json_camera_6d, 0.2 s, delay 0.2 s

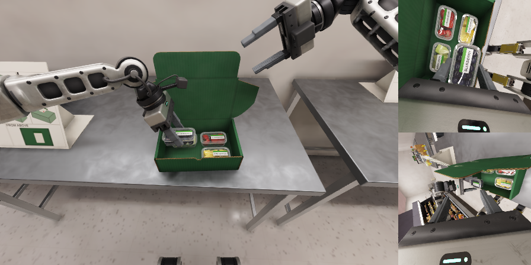R 131 -186 374, -82 43 37, 56 49 67, 70. L -60 6 467, 43 67 61, 3 66 -75, 58. Base. Head 0 48. Camera 480, 0 -67 -74
{"right": {"position": [0.131, -0.186, 0.374], "rotation": [-0.109, -0.757, 0.645, 0.560, 0.489, 0.669], "gripper": 0.070}, "left": {"position": [-0.060, 0.006, 0.467], "rotation": [0.904, -0.339, -0.259, 0.031, 0.658, -0.752], "gripper": 0.058}, "base": [0.000, 0.000, 0.000], "head": [-0.001, 0.839]}

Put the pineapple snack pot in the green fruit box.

{"right": {"position": [0.138, -0.195, 0.378], "rotation": [-0.175, -0.822, 0.542, 0.499, 0.400, 0.769], "gripper": 0.070}, "left": {"position": [-0.060, 0.006, 0.467], "rotation": [0.904, -0.339, -0.259, 0.031, 0.658, -0.752], "gripper": 0.055}, "base": [0.000, 0.000, 0.000], "head": [-0.001, 0.839]}
